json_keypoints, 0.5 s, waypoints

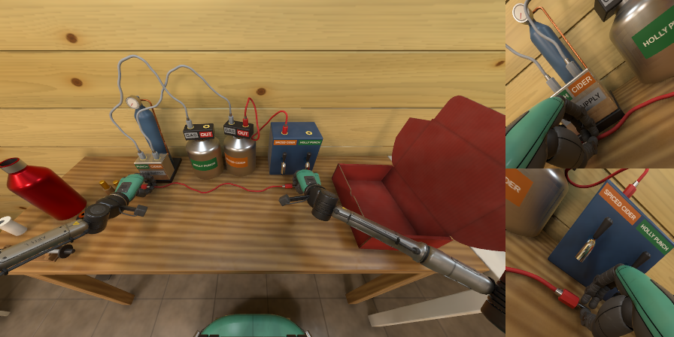R 563 -174 17, 44 0 -90, 90 1 44, 5, tips 16 39 122, 23 59 124, 6 59 123, -10 41 64, -21 39 57. L 556 396 17, 56 -3 -83, -83 -1 -56, 0, tips 16 -44 120, 23 -56 123, 6 -57 122, -10 -40 63, -21 -39 57. Base. Head 0 38. Camera 130 0 525, 72 0 -69, 0 -100 0
{"right": {"points": [510.4, -173.5, 125.3, 551.3, -174.2, 11.8, 573.9, -173.9, 22.7], "thumb": [15.8, 38.8, 121.7], "index": [22.6, 58.7, 124.0], "middle": [5.9, 59.3, 123.3], "ring": [-10.0, 40.5, 63.7], "little": [-21.4, 39.5, 57.1]}, "left": {"points": [488.7, 399.5, 116.5, 547.8, 396.3, 11.7, 564.3, 396.5, 22.9], "thumb": [16.2, -43.5, 119.9], "index": [22.8, -56.0, 122.7], "middle": [6.4, -56.7, 122.3], "ring": [-9.7, -40.2, 63.3], "little": [-21.1, -39.0, 56.6]}, "base": [0.0, 0.0, 0.000], "head": [0.001, 0.664]}

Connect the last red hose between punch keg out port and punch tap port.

{"right": {"points": [511.2, -174.1, 124.6, 552.1, -174.6, 11.1, 574.7, -174.7, 22.1], "thumb": [15.9, 38.4, 122.2], "index": [23.5, 57.8, 124.2], "middle": [6.6, 58.9, 123.5], "ring": [-9.9, 40.9, 59.4], "little": [-20.6, 40.0, 54.2]}, "left": {"points": [487.5, 397.8, 117.3, 546.8, 395.5, 12.5, 563.3, 395.9, 23.7], "thumb": [15.7, -41.4, 121.9], "index": [22.9, -56.1, 123.9], "middle": [6.4, -55.6, 123.3], "ring": [-9.7, -40.8, 59.3], "little": [-20.7, -40.4, 53.2]}, "base": [-0.1, 0.1, 0.000], "head": [0.001, 0.663]}
